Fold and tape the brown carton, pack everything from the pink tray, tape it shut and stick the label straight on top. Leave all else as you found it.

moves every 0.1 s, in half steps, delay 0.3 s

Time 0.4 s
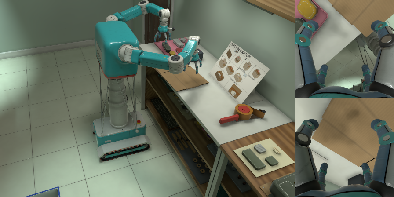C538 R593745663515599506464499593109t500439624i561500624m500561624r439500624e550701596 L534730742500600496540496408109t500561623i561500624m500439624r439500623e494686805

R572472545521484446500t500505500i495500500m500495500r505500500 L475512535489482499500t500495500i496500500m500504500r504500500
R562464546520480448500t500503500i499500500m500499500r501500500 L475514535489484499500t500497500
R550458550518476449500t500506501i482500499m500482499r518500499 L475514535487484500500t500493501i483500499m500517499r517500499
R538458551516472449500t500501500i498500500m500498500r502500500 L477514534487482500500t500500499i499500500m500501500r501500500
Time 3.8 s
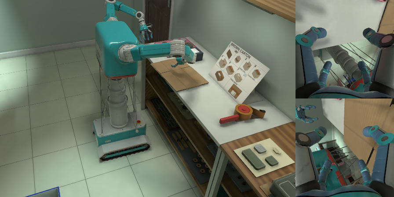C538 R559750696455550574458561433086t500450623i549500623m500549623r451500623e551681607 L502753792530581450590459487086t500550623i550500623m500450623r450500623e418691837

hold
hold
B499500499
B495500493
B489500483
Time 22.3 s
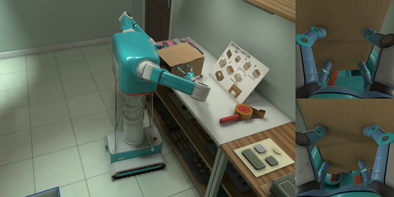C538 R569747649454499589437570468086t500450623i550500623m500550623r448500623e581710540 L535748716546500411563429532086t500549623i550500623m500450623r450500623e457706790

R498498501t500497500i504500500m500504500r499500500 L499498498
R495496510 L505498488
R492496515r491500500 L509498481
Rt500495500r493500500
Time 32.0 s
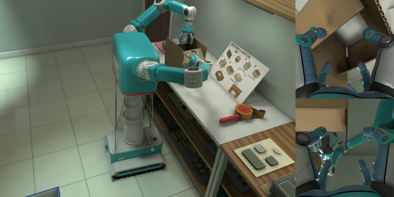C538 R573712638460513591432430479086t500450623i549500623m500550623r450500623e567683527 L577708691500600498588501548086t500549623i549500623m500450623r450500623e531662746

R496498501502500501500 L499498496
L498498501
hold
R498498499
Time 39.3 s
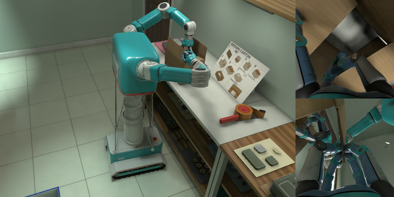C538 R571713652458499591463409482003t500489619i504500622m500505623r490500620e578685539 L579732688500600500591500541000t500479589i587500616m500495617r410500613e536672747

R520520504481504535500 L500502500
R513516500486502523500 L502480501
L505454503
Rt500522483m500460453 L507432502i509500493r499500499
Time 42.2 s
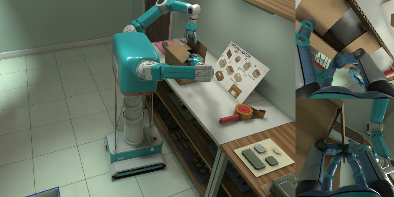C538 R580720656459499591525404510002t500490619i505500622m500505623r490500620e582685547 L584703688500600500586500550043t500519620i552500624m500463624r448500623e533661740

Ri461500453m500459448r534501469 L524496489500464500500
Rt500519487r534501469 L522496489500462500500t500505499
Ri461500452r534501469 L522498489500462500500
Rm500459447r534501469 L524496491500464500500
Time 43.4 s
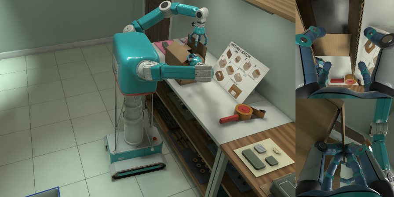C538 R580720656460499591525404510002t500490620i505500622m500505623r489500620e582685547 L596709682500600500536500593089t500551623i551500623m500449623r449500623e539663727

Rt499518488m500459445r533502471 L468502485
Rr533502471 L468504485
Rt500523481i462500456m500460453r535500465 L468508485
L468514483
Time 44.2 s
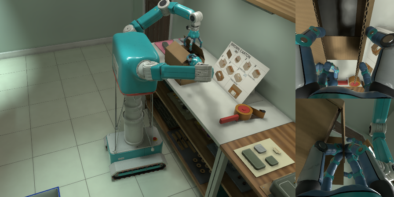C538 R579720656459500591525404511002t500490619i505500622m500505623r490500620e582685547 L584713677501600500535499594091t500553623i551500623m500449623r447500623e536660732

L483524491
L489522493t500497500r504500501
L494520495t500497500
L497516497r504500500
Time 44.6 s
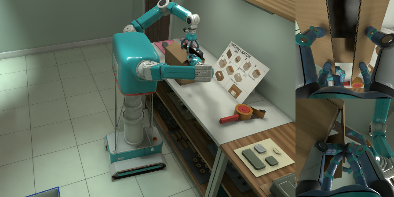C538 R579720656459499591525404511002t500490619i505500622m500505623r490500620e582685547 L580717676501600500535499594090t500553624i552500623m500449623r447500623e536660733

Lr504500500
hold
hold
R500498500500500500500
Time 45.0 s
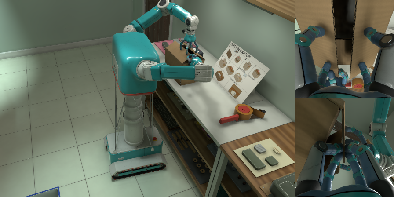C538 R580721656459500591525404511002t500490619i505500622m500505623r489500620e582685547 L580718675501600500535500594090t500551623i553500623m500448623r448500623e536661734

Li498500501
Lr504500501
Lm500500501
Rt500514490i472500477m500470475r525500482 Lr505500501
Rt500503499i494500497m500494497r505500498
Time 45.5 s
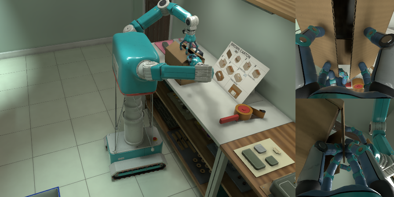C538 R580721656459499591526404511002t500490619i505500622m500505623r489500620e582685547 L580718675501600500535500594090t500551623i553500623m500448623r448500623e536661734

Rt500499500i501500500m500501500r499500500 Lt500499499i497500500r505500500
Rt500498500i503500500m500503500r497500500
Rt500497499i504500499m500504499r497500499 Lm500501500
Rt500493500i508500499m500509499r493500500
Rt500489502i515500500m500516499r490500502 Lt500501501i496500501
Rt500491503i512500501m500513500
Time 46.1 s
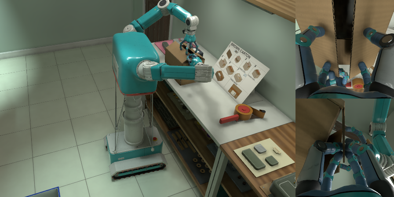C538 R580721656459500591526404511008t500487620i509500623m500508624r487500621e582685547 L580718675501600499535500594089t500550623i553500623m500448623r448500623e536661734

Ri507500501m500507501r496500502
Rt500494503
R502502493499500498500t500494502 Li495500501
R510504476499500496500t500494502 Lt500501500m500502500
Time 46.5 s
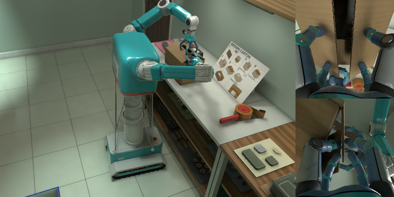C538 R580720656459500591525404511028t500480621i521500623m500521623r478500622e582685547 L580718675501600499535500594090t500551623i553500623m500448623r448500623e536661734

R519504459t500495502
R525496444t500500501 Li495500500m500501500
R524482442t500504499 L498512501r504500501
R520464450t500505499 L497522503i494500500
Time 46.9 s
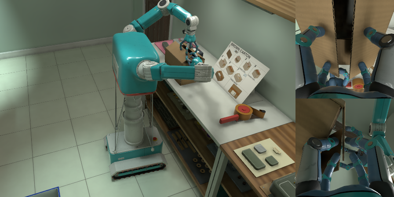C538 R582721651459501591524404512035t500473624i521500623m500522623r478500623e580684544 L580718675500600500535500594090t500552623i553500623m500448623r448500623e536661733

R517450459 L497532505m500501500
R516442464 L497538505
R515440466e470472476 L497538505m500499500
R515440466e471474480 L497536505i499500501
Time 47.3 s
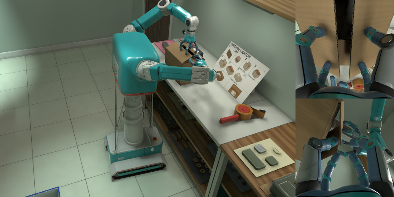C538 R587714640459501591524404511031t500477623i521500623m500522623r478500623e574681536 L579720675501600500536500593090t500552623i550500623m500449623r448500623e536662734

R512444469 L500530506i500500501
R510458476 L499524504t500499500i502500501
R506472486 L499518504i504500501r503500501
R503486495 L499514502i505500501
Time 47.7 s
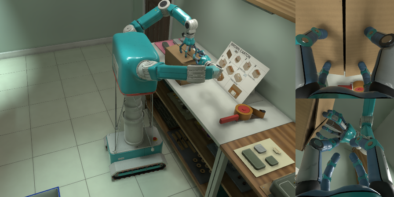C538 R590703634460501591524404512030t500478623i521500623m500522623r478500623e568676531 L579725676501600499536500593091t500552623i547500623m500448623r449500623e537664735

L499510502i506500501
R500498500 L499498502i507500501r502500501
L499478502i508500500r502500500
L497448503i508500500r501500500
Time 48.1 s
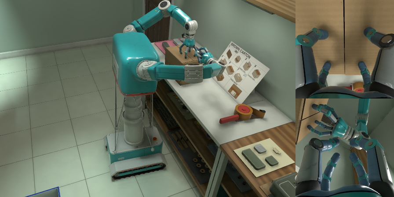C538 R591699631459501591524404512030t500478623i521500623m500522623r478500623e567675530 L579726676500600499536500593090t500551623i546500623m500448623r449500624e537664735

L497430503i507500500
L498420501i503500500m500501500
L498422501i498500500
L498434501i496500500r499500500
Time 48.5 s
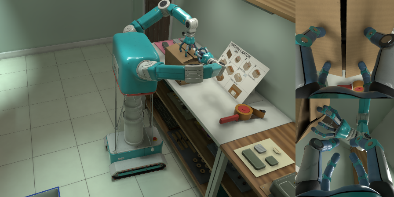C538 R591699631459501591524404511030t500478623i521500623m500522623r478500623e567675530 L579716676500600500536500593091t500551623i555500624m500447623r449500624e535660734

L498456499
L499478498
hold
hold
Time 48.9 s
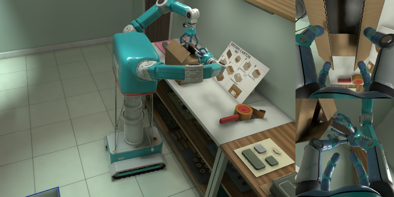C538 R591699631459501591524404511030t500478623i521500623m500522623r478500623e567675530 L579703676500600500536500593090t500551623i553500624m500448623r450500624e533656732

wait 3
R498498499
hold
hold
R513514475488506495500t500498500i503500500m500502500r498500500
R530530447474514491500t500490500i511500500m500511500r489500500
R542540425465518490500t500483500i518500500m500518500r482500500
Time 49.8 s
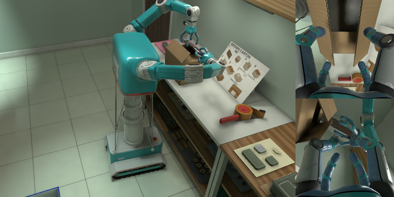C538 R591699631459501591524404511030t500478623i521500623m500522623r478500623e567675530 L579702676500600500536500593090t500551623i552500624m500448623r449500624e533656732

R548548417461520487500
R553552413456522484500
R553552411454522485500r496500500
R553552411456522486500
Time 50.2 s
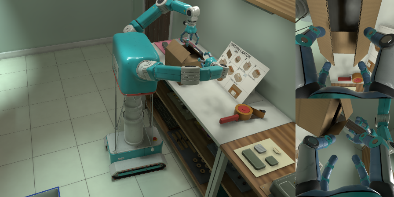C538 R600708616472526592519407532059t500463624i535500623m500536624r464500623e560675524 L579702676500600500536500593090t500551623i552500624m500448623r449500624e533656732

R553554413456522486500e482510482
R553554413456522484500
R553554413456522484500
R553552413456522484500
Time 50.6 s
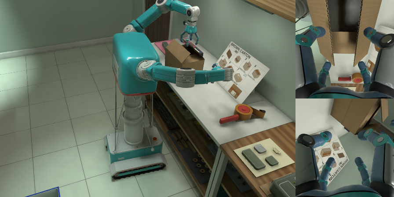C538 R613721597491557581517420558066t500461623i540500623m500540624r461500623e554676519 L579702676500600500536500593090t500551623i552500624m500448623r449500624e533656732

R553554413454524485500
R553554413454524485500e506508500
R554554415456522484500e511510503
R553556413456522484500
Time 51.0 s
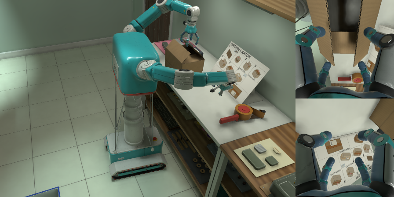C538 R627736574514583554521444580066t500461623i540500623m500540624r460500623e553677518 L579702676500600500536500593090t500551623i552500624m500448623r449500624e533656732

R550552418456522486500
R541540435465518490500e520508511
R527526456477512492500
R513514475488506495500
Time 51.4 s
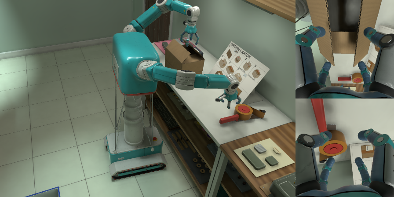C538 R638747557528593525529467590066t500461623i540500623m500540624r460500623e556678520 L579702676500600500536500593090t500551623i552500624m500448623r449500624e533656732

R502502493495502497500
hold
R498496501
R498500501
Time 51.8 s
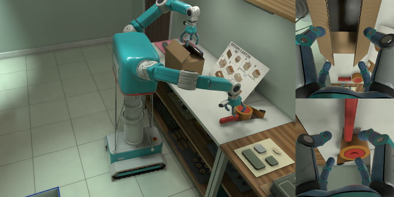C538 R642751551533594513533475591066t500461623i540500623m500540624r460500623e559679521 L579702676500600500536500593090t500551623i552500624m500448623r449500624e533656732

R499512502
R499528504
R500544506500502500500
R498552509
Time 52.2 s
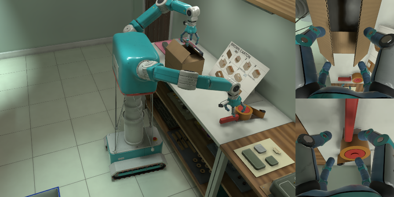C538 R642752551533594513533475591066t500461623i540500623m500540624r460500623e559679521 L579702676500600500536500593090t500551623i552500624m500448623r449500624e533656732

R500554506500502500500
R504550505
R503540503
R501528502
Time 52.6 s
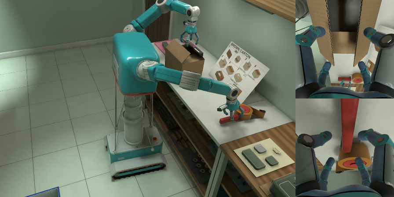C538 R642765553533594513535476590066t500461623i540500623m500540624r460500623e563682523 L579702676500600500536500593090t500551623i552500624m500448623r449500624e533656732

R500512500
hold
hold
hold
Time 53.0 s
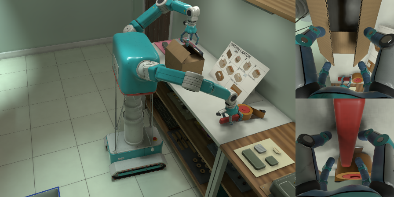C538 R643771553533594513535475590066t500461623i540500623m500540624r460500623e566684525 L579702676500600500536500593090t500551623i552500624m500448623r449500624e533656732

hold
Rt500505500i496500500m500495500r504500500
Rt500512500i488500500m500488500r512500500
Rt500513500i488500500m500488500r512500500
Rt500513500i488500500m500487500r512500500
Rt500513500i488500500m500487500r512500500
Rt500513500i488500500m500487500r512500500
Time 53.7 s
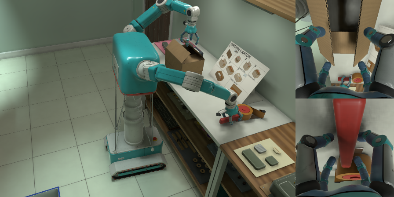C538 R643770553533594513535476590047t500471624i531500623m500531624r469500623e566684525 L579702676500600500536500593090t500551623i552500624m500448623r449500624e533656732

Rt500507500i502500500m500501499r513500500
R499498498t500509495i489500495m500487494r509500496
Rt500522486i469500482m500467480r526500483
Rt500531476i456500465m500454463r537500467
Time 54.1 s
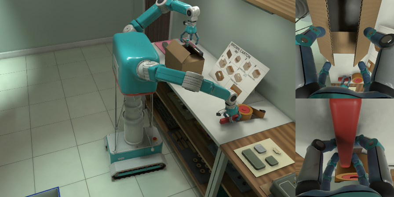C538 R643770553533594513535476590032t500480625i525500624m500525625r480500625e566684525 L579702676500600500536500593090t500551623i552500624m500448623r449500624e533656732

R498492501t500533474i455500461m500454459r539500463
R498472499t500532475i456500463r539500465
R498448501m500455461
R499424502t500531476i457500464
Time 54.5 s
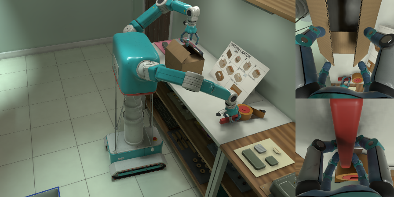C538 R643770553533594513535476591027t500483623i522500622m500523623r482500622e566684525 L579702676500600500536500593090t500551623i552500624m500448623r449500624e533656732

R499406502e476472490
R498402501
R498408501
R498428501
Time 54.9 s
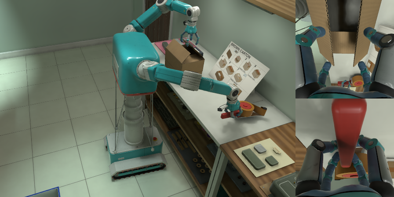C538 R643756553532594512535476591027t500483622i522500622m500523623r482500622e562680523 L579702676500600500536500593090t500551623i552500624m500448623r449500624e533655732

R498450501
R498470501
Ri457501464m501455460r539501464
hold
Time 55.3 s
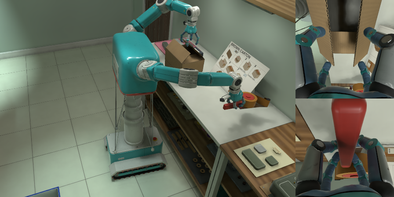C538 R643741554532594512535477591027t500483622i522500622m500523623r482500622e559677522 L579702676500600500536500593090t500551623i552500624m500448623r449500624e533655732

Rt500530477i457501464m501455460r539501464
R499490502503498495500i457501464m501455460r539501464
R501460510502486487500i457501464m501455460r539501464
R504422520499474477500i457501464m501455460r539501464
R505390530498462467500i457501464m502455460r539501464
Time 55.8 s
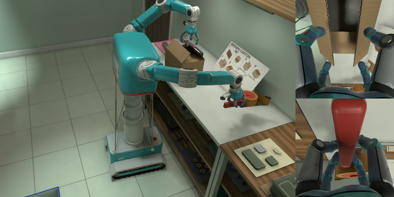C538 R643740554533594512534476591027t500483622i522500622m500523623r482500622e558676522 L579702676500600500536500593090t500551623i552500624m500448623r449500624e533655732

R506374534497454463500i457501464m502455460r539502464
R508366535497452463500i457502464m502455460r539502464
R508366535497452463500i457502464m502455460r539502464e488482502
R508366535497450461500i457502464m502455460r539502464
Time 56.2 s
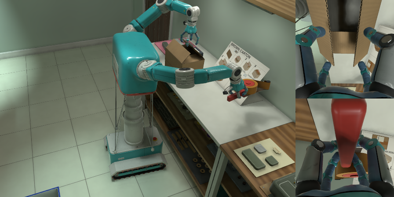C538 R645719560547586521503474597027t500483622i522500622m500523623r482500622e553675519 L579702676500600500536500593090t500551623i552500624m500448623r449500624e533655732

R509366537497450461500i457502464m502455460r539502464
R508368535497452463500i457502464m502455459r539502464
R508368535497452463500i457502464m502455459r539502464
R507380531495452462500t501530478i457502465m502454460r539502465
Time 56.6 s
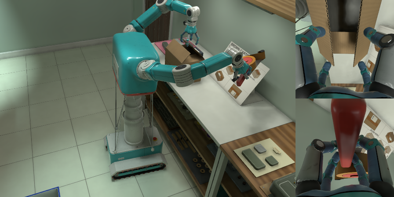C538 R647691568557573538462483591027t500483622i522500622m500523623r482500622e552671520 L579702676500600500536500593090t500551623i552500624m500448623r449500624e533656732

R506398527488454462500t501530478i457502465m502454460r539502465
R503430518480460460500t501530478i457502465m502454460r539502465
R499460511473466460500t501530478i457502464m502454459r539502464
R497474505471468459500t501530478i457502464m502454459r539502464e498494501
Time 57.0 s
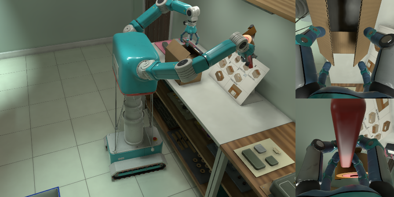C538 R650663576558559556427508568027t500483622i522500622m500523623r482500622e557666527 L579702676500600500536500593090t500551623i552500624m500448623r449500624e533656732

R497476505471466459500t501530478i457502464m502454459r539502464
R496474507471466459500t501530478i457502464m502454459r539502464
R496474507469468461500t501530478i457502464m502454459r538502464
R497476505469470461500t501530478i457502464m502454459r538502464
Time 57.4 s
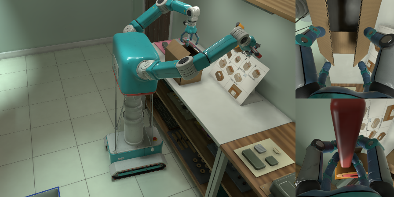C538 R650658578561554558421546541027t500483622i522500622m500523623r482500622e557665528 L579702676500600500536500593090t500551623i552500624m500448623r449500624e533656732

R497476505471468461500t501530478i457502464m502454459r538502464
R495478506469468461500t501530478i457502464m502454459r538502464
R495478506469470461500t501530479i457502464m502454459r538502465
R494480508469472459500t501529479i457502464m502454459r538502465
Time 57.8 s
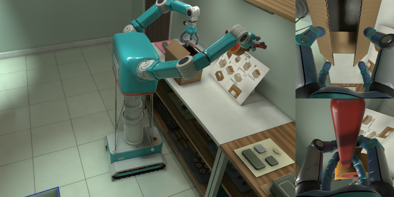C538 R650654579563550560431571512027t500483622i522500622m500523623r482500622e558666528 L579702676500600500536500593090t500551623i552500624m500448623r449500624e533656732

R495482510468474457500t501529479i457502464m502454459r538502465
R492484509466474458500t501529479i457502464m502454459r538503465
R492484509466474458500t501529479i457503464m502454459r538503465
R494484508466474458500t501529479i457503464m503454459r538503465
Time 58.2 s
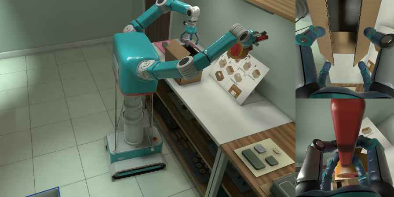C538 R650651582565545562462589475027t500483622i522500622m500523623r482500622e558666528 L579702676500600500536500593090t500551623i552500624m500448623r449500624e533656732

R495484510468474457500t501529479i457503464m503454459r538503465
R495484510466474458500t501529479i457503464m503454459r538503465e497502497
R492484509466476458500t501529479i457503464m503454459r538503465e497498497
R492486509475480466500t501529479i457503464m503454459r538503465
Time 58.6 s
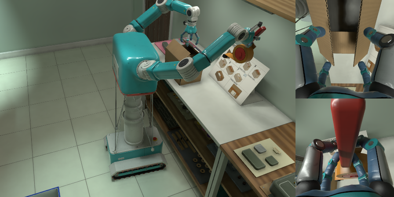C538 R649648583566540563494587451027t500483622i522500622m500523623r482500622e558668527 L579702676500600500536500593090t500551623i552500624m500448623r449500624e533656732

R495490506483486478500t501529479i457503464m503454459r538503465
R498492501490494488500t501529479i457503464m503454459r538503465
Rt501529479i457503464m503454458r538503465
Rt501529479i457503464m503454458r538503465
